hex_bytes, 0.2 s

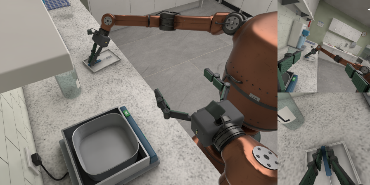R -293 796 982, -45 81 -38, -65 0 76, 15. L 114 389 393, -36 7 93, 92 -15 37, 138. Camera 834, 0 74 67, 100 0 0

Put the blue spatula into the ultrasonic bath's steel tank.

84C800798800800800FFC800800800800800800000
